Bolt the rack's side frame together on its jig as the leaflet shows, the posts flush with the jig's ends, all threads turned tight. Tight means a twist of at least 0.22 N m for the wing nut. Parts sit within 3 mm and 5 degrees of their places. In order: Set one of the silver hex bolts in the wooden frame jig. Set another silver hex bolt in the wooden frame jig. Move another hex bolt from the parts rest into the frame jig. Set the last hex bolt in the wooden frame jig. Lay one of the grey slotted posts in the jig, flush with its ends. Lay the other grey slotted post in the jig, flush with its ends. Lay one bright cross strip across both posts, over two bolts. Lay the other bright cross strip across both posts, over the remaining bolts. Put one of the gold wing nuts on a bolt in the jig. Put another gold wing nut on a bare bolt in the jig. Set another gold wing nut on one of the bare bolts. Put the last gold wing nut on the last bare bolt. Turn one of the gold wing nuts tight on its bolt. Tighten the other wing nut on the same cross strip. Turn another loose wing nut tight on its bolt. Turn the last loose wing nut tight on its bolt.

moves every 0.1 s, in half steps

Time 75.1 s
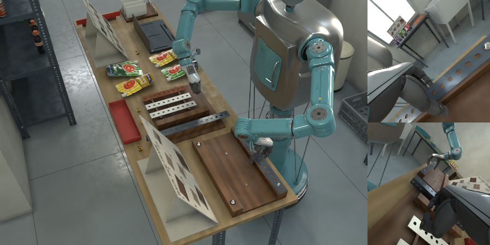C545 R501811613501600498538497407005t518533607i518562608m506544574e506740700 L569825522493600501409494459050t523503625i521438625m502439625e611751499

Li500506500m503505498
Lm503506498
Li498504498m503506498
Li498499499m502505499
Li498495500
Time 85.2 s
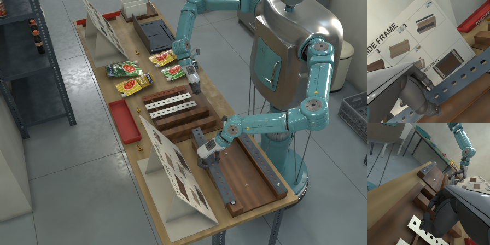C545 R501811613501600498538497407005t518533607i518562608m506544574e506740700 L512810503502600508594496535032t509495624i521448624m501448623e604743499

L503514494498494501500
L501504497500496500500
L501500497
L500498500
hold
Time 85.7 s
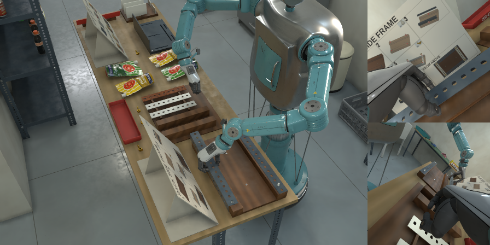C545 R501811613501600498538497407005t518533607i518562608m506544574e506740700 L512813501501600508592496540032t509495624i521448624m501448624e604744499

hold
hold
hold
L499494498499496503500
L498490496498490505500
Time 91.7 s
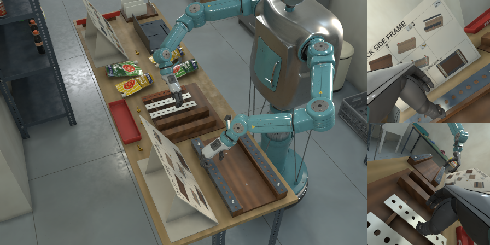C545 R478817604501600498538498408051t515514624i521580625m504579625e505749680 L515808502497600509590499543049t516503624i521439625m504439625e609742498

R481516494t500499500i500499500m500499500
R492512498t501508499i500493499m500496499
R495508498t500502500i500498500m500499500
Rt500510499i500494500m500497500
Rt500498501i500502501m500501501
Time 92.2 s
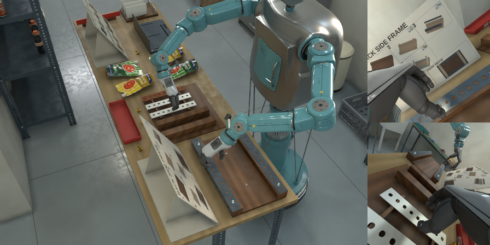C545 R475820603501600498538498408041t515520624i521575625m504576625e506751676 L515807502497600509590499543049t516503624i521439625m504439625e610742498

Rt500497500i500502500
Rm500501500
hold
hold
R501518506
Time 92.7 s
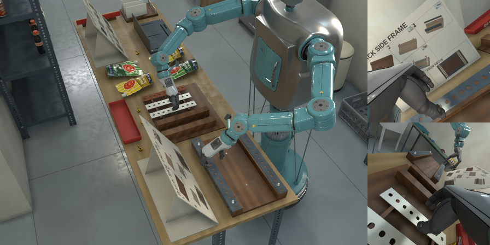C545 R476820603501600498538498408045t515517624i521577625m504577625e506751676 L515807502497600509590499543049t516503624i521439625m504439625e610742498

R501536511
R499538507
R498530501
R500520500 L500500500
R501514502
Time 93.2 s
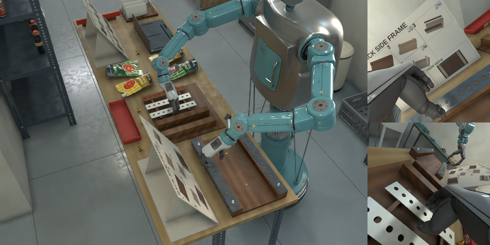C545 R476828604501600498538498407045t515517624i521577625m504577625e507756675 L515807502497600509590499543049t516503624i521439625m504439625e610742498

hold
hold
hold
Rt500505500i500495500m500495500
hold
Rt500505500m500495500
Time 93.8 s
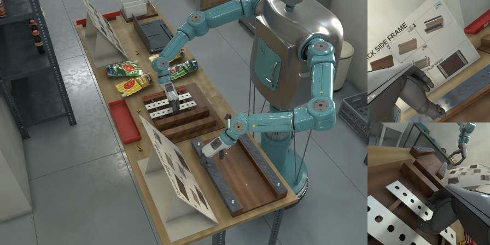C545 R476829604501600498538498407038t515520624i521573625m504573625e508756675 L515807502497600509590499543049t516503624i521439625m504439625e609742498

Rt500504500i500496500m500495500
Rt500503500i500496500m500495500
Rt500499500i500496500m499500500
Rt500502500i500499500m500499500
Rt500506499i500498499m500498499
Rt501511498i500496499m500496499
Rt501509498m500497499
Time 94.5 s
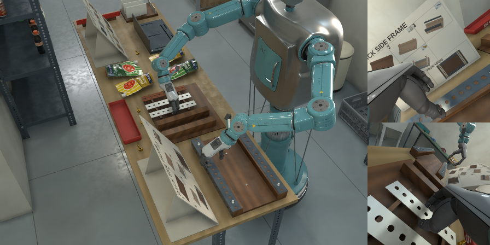C545 R476829604501600498538498407032t516523624i521570625m504570625e508756675 L515807502497600509590499543049t516503624i521439625m504439625e609742498

Rt500509498i500495499m500496499
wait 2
R499492498
R499484498
R503472496
R508462494
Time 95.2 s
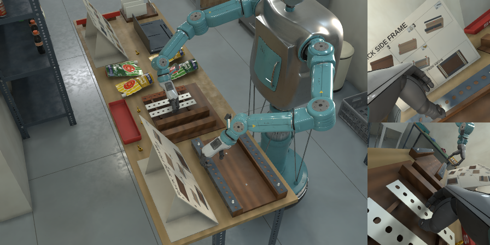C545 R476827604500600498538498408032t515523624i521570625m504570626e507755676 L515807502497600509590499543049t516503624i521439625m504439625e609742498

R519452481e491466509
R533448464e492462502
R550452449e494464492
R561460436e496470480
R569468429e498474471
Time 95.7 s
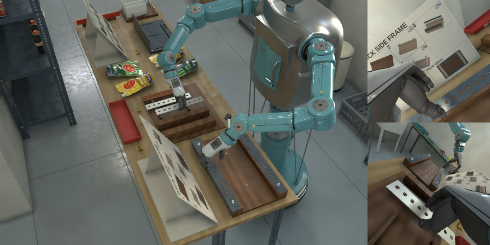C545 R486814593500600498538498407032t515523624i521570625m504570626e505746675 L515807502497600509590499543049t516503624i521439625m504439625e609742498

R570476427499500498500e502478461
R570480427e504480452
R571484426e509482448
R571490426e513486443
R571492426e516488437
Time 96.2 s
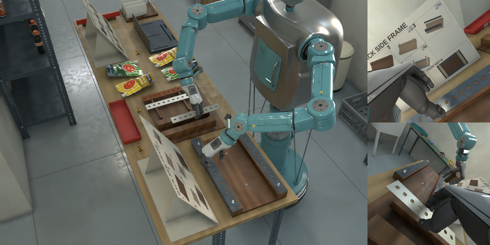C545 R505809574501600498538498407032t515523624i521570625m504570626e507741662 L515807502497600509590499543049t516503624i521439625m504439625e609742498

R571496426e522490434
R571498426
R571502426
R569508429e535526438
R552510445e530536454
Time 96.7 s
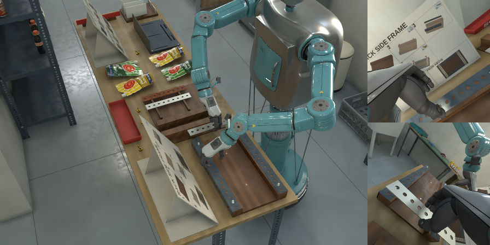C545 R524810554501600498538498408032t515523624i521570625m504570626e515742645 L515807502497600509590499543049t516503624i521439625m504439625e609742498

R535510463e522532470
R518508479e514522484
R510508490e508518489
R504506495e504514495
Re502512499
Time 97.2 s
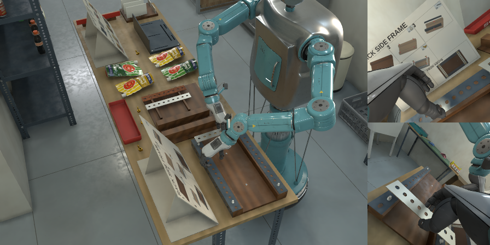C545 R529812549501600498538498407032t515523624i521570625m504570626e519748640 L515807502497600509590499543049t516503624i521439625m504439625e609742498

R500500500
hold
hold
hold
hold
R497522506499498503500e501520506
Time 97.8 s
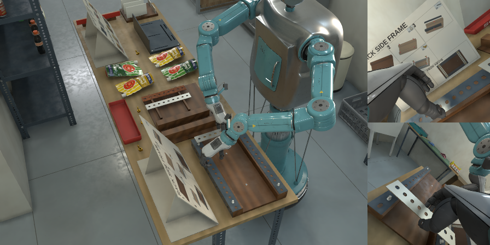C545 R529813549501600498538498407032t515523624i521570625m504570626e519749640 L515807502497600509590499543049t516503624i521439625m504439625e609742498

R495542512498498505500e503538510
R496536509e505536509
R499516503e504520503
R500506500t501508499
hold
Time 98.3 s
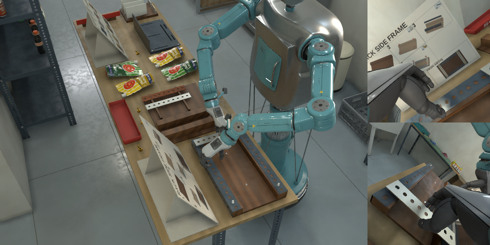C545 R528819550499600497539498408032t515523624i521570625m504570626e520756642 L515807502497600509590499543049t516503624i521439625m504439625e609742498

hold
hold
R501500502
Re501510502
R501504502
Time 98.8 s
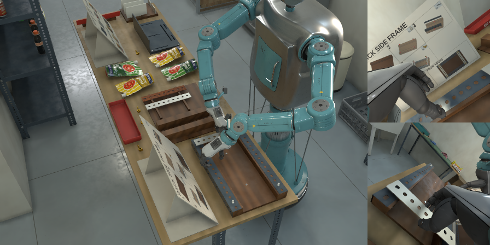C545 R528820550499600497539498408032t516523624i521570625m504570626e520756642 L515807502497600509590499543049t516503624i521439625m504439625e609742498

R500506500
R500506500
R500508500
R500508500
R500508500
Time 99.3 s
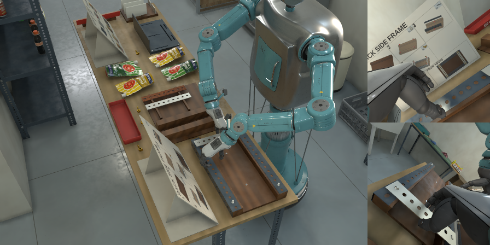C545 R528822550499600497539498408032t516523624i521570625m504570626e520758642 L515807502497600509590499543049t516503624i521439625m504439625e609742498

hold
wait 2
R500500500t500505499i500497499m500498499
Rt499500500i500499500m500499500
Rt500499500i500501500m500501500
Rt500498500i500502500m500502500
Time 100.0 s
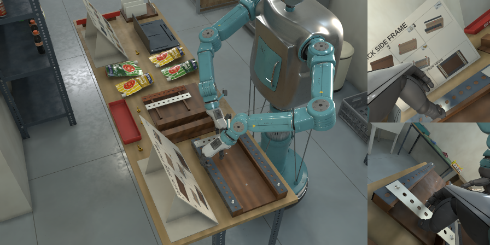C545 R528822550499600497539498408034t515521624i521570625m504570626e521759642 L515807502497600509590499543049t516503624i521439625m504439625e609742498

Rt500498500i500503500m500503500
Rt500497500i500503500m500503500
Rt500498500m500504500
hold
Ri500501500m500501500
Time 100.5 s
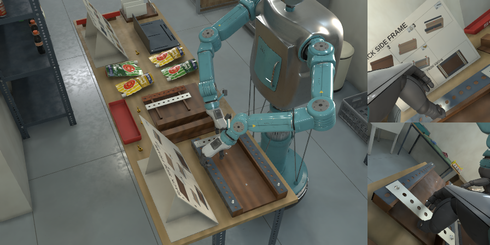C545 R528822550499600497539498408041t515519624i521574625m504575626e521759642 L515807502497600509590499543049t516503624i521439625m504439625e609742498

hold
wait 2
R500482500t500498500i500502500m500502500
R496462505
R479456525
R461464546
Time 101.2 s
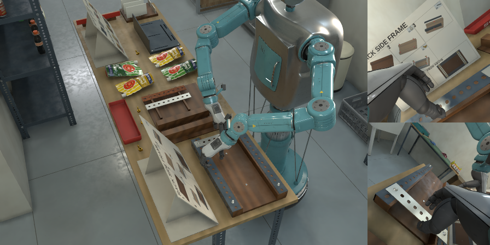C545 R526815554498600497539498408045t515517624i521576625m504577626e518755645 L515807502497600509590499543049t516503624i521439625m504439625e609742498

R442472569
R428478586
R420484592501500497500
R420490592
R421496594
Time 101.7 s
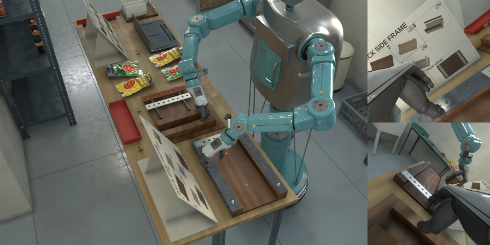C545 R506811576499600497539497408045t515517624i521576625m504577626e509754666 L515807502497600509590499543049t516503624i521439625m504439625e609742498

R421500594e487496573
R421502594502500499500e490496566
R418504593502502499500e495498559
R420510592e500504552
R420514592e502504542
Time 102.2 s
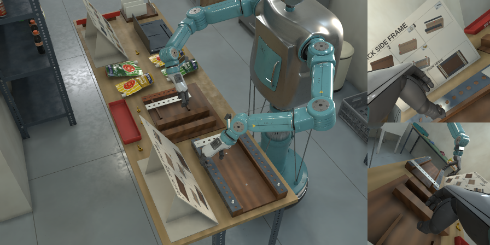C545 R487812599500600497538497408045t515517624i521576625m504577626e507754684 L515807502497600509590499543049t516503624i521439625m504439625e610742498

R423522593502500499500e503508532
R426528587e503510519
R445528563e503510505
R468526537e501506497
R484520517e502506495
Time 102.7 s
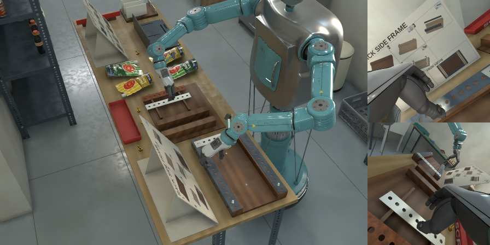C545 R470819618501600498538498408045t515517624i521576625m504577626e507757688 L515807502497600509590499543049t516503624i521439625m504439625e609742498

R493514508
R498508501500502500500
R500504500
hold
hold
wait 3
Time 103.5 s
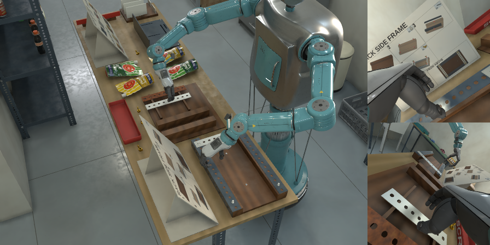C545 R470820619501600498537498407045t515517624i521576625m504577626e508758688 L515807502497600509590499543049t516503624i521439625m504439625e609742498

R496518502
R496534505
R499538503
R500530500500498500500
R500522500
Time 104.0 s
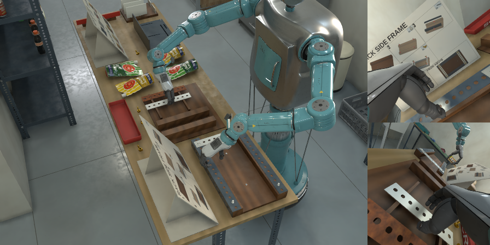C545 R469827619501600498538497407045t515517624i521576625m504577626e509761685 L515807502497600509590499543049t516503624i521439625m504439625e609742498

R500514500
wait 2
R500500500
hold
Rt500503500i500498500m500496499
Rt500506500i500496500m500494499
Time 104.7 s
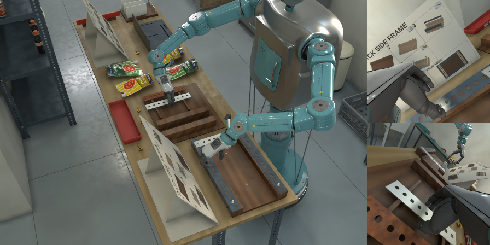C545 R469829619501600498538498408042t515518624i521575625m504575625e509762684 L515807502497600509590499543049t516503624i521439625m504439625e609742498

Ri500496500m500495500
Rt500505500i500496500m500496500
Rt500504500i500496500m500499500
Rt500501500i500496500m500501500
Rt500501500i500499500m500499500
Rt500506499i500498500m500497500
Rt501510498i500496499m500496499
hold
Rt501510498i500494499m500496499
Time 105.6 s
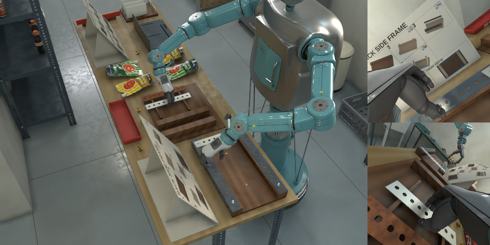C545 R469829619501600498538498407032t515524624i521571625m504571625e509762684 L515807502497600509590499543049t516503624i521439625m504439625e609742498

hold
Rt500509498
Ri499494499
hold
R500498500
R500492500
R500484500
R503472496500504500500
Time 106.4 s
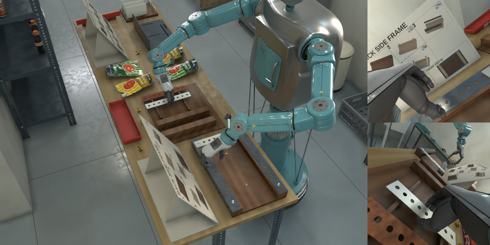C545 R469828619501600498538498407032t515524624i521571625m504571625e509761685 L515807502497600509590499543049t516503624i521439625m504439625e609742498

R507462492500506500500
R516452478500508500500
R525448462500512500500
R539450445500516500500e492472511
R549456431499516498500e493472499
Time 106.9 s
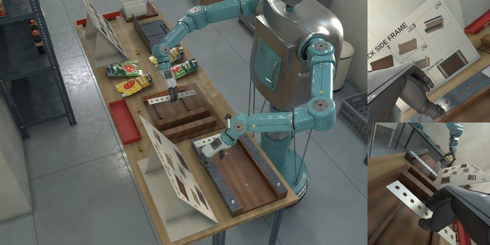C545 R475816612500600498529498404032t515524624i521571625m504571625e507756689 L515807502497600509590499543049t516503624i521439625m504439625e609742498

R556464423499516498500
R559472419500518500500
R561476418500518500500
R561480418499518498500
R560486416499518498500e497480452
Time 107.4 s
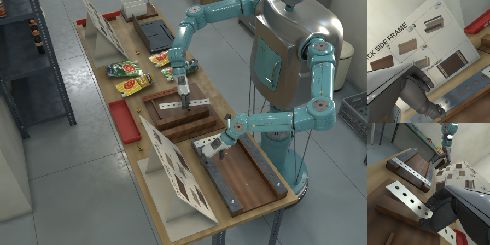C545 R492808588501600498512498401032t515524624i521571625m504571625e506752682 L515807502497600509590499543049t516503624i521439625m504439625e609742498

R560488416500518500500
R558490417500518500500
R557492420498518501500
R548494433498516501500
R538496448500512500500
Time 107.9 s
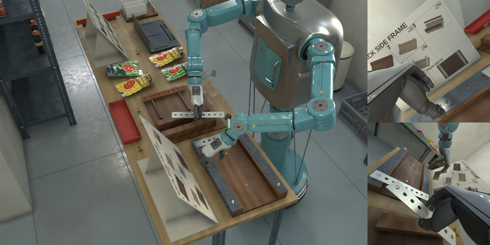C545 R506807568500600498497498400032t515524624i521571625m504571625e507748666 L515807502497600509590499543049t516503624i521439625m504439625e609742498

R525498466499508498500
R516498478
hold
hold
hold
hold
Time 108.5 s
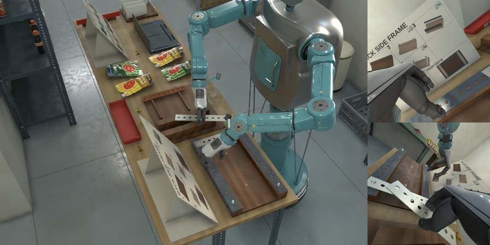C545 R509806564500600498494498400032t515524624i521571625m504571625e508748661 L515807502497600509590499543049t516503624i521439625m504439625e609742498

B500500501
B503504508
B508510522
B514518538
B519525551
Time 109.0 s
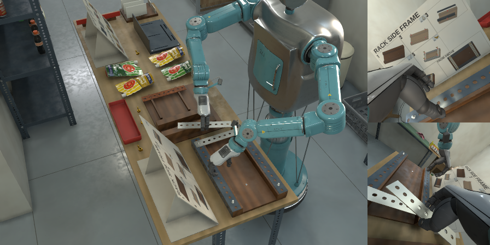C545 R512806553500600497501497400032t515524624i521571625m504571625e505748649 L522807491496600509587499549049t516503624i521439625m504439625e617742493

B522530560
R502500499501502502500 B524533567
R502498499 B524534569
B523533567
B522531561
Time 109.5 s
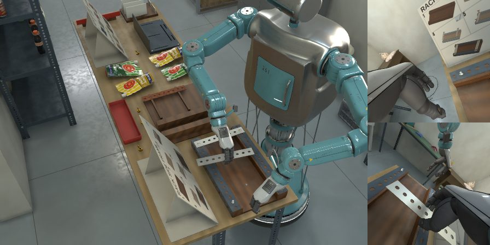C545 R534807504500600498527498404032t515524624i521571625m504571625e501748600 L560808447494600508571499570049t516503624i521439625m504439625e647742476

B519526552
B514519540
B509512526
B504505511
hold
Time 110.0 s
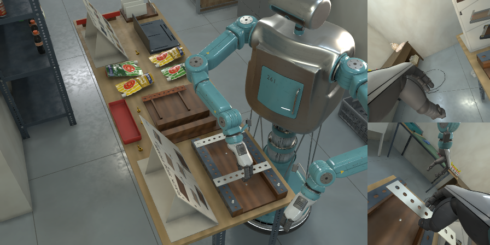C545 R546806487500600498537498407032t515524624i521571625m504571625e504748574 L579808433493599507563499578049t516503624i521439625m504439625e665742470

hold
hold
hold
hold
hold
hold
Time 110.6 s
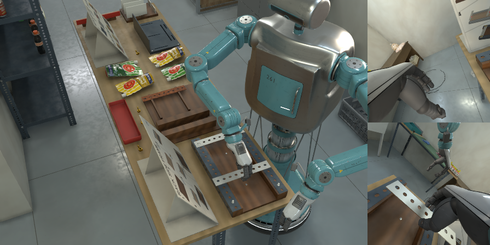C545 R545806487501600498537498407032t515524624i521571625m504571625e504748574 L578807434493600507563499578049t516503624i521439625m504439625e665742470

R513508486
R527516470
R542526455
R549530447
R544528451
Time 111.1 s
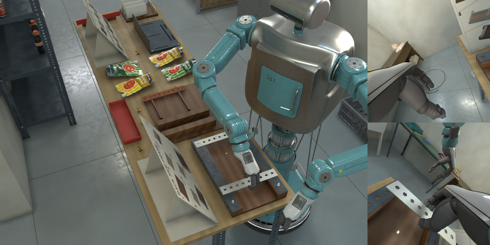C545 R553811479501600498537498407032t515524624i521571625m504571625e513752566 L578807434493600507563499578049t516503624i521439625m504439625e665742470

R532520463e551528473
R519512476
R511508487
R505502493
R503500496
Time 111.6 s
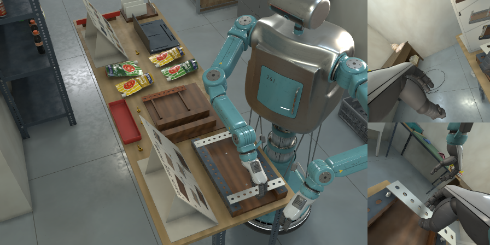C545 R558815473501600498537498407032t515524624i521571625m504571625e522756562 L578807434493600507563499578049t516503624i521439625m504439625e665742470

R502500499
hold
hold
hold
hold
R503512510498498501500
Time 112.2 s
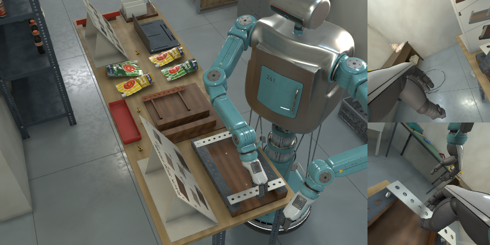C545 R559815473501600498537498407032t515524624i521571625m504571625e522756562 L578807434493600507563499578049t516503624i521439625m504439625e665742470

R505522518
R502522517498498501500
R501512506
R500506500
hold
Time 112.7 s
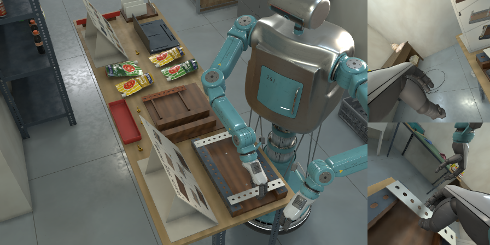C545 R559820475500600497539497408032t515524624i521571625m504571625e521758563 L578807434493600507563499578049t516503624i521439625m504439625e665742470

hold
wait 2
R501500502
R501504502
R500508500
R500508500
